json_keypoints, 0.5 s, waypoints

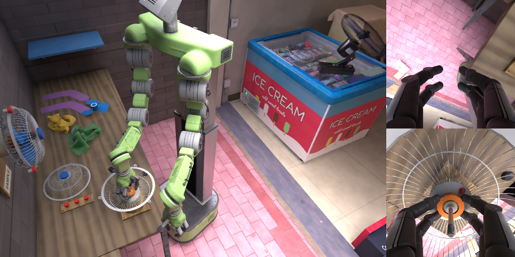R 447 124 121, 0 -1 -100, -93 -37 0, 36, tips 19 -26 146, 18 27 146, -18 26 146, -18 -26 146. L 410 424 125, 0 -1 -100, 13 -99 1, 30, tips 18 23 147, 18 -23 147, -18 -23 146, -18 23 147. Base. Camera 717 860 1196, -51 -53 -68, -72 69 0
{"right": {"points": [447.4, 124.8, 241.1, 473.5, 134.3, 121.1, 421.3, 113.6, 121.2], "thumb": [19.0, -25.5, 146.0], "index": [18.4, 26.6, 146.3], "middle": [-18.4, 25.8, 146.1], "ring": [-18.4, -26.4, 146.1]}, "left": {"points": [409.8, 424.4, 244.6, 412.8, 399.0, 124.7, 406.3, 448.4, 124.4], "thumb": [18.4, 23.0, 146.6], "index": [18.4, -22.9, 146.7], "middle": [-18.4, -22.7, 146.2], "ring": [-18.4, 22.9, 146.8]}, "base": [0.0, 0.0, 0.000]}

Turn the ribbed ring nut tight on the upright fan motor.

{"right": {"points": [448.4, 125.1, 241.0, 462.2, 110.7, 120.9, 432.5, 138.5, 121.1], "thumb": [18.3, -14.1, 142.5], "index": [18.4, 7.9, 140.7], "middle": [-18.4, 8.2, 140.7], "ring": [-18.4, -8.9, 140.6]}, "left": {"points": [409.9, 424.3, 244.6, 413.0, 398.8, 124.7, 406.4, 448.5, 124.5], "thumb": [18.4, 23.2, 147.0], "index": [18.4, -23.2, 146.8], "middle": [-18.4, -23.0, 146.7], "ring": [-18.4, 23.1, 147.1]}, "base": [-0.1, 0.0, 0.000]}
